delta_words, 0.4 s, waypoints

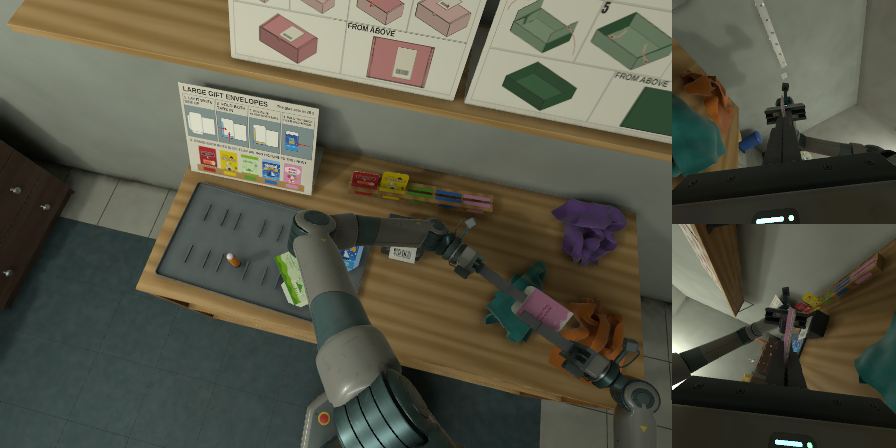R 461 911 109, -75 11 65, 29 94 18, 2. L 454 905 157, 75 -11 -65, -29 -94 -18, 0. Base. Camera 1131, 1 93 36, 100 -1 0

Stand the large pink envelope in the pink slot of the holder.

R right 4 down 1 near 1 tipaway 0 close 2 L right 3 near 1 tipaway 0 B500500500
